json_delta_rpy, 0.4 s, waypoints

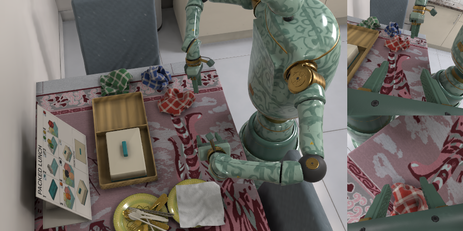R 361 -117 130, -10 32 -94, 43 87 25, 54. L 412 258 267, 0 -91 -42, -100 0 0, 60. Base. Camera 697 1174 1629, -10 -61 -79, -98 19 -1

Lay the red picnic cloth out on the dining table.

{"right": {"position": {"x": 1.8, "y": -22.3, "z": -11.0}, "rotation": {"roll": 3.3, "pitch": 8.8, "yaw": -17.6}}, "left": {"position": {"x": 0.0, "y": 0.1, "z": 0.0}}}
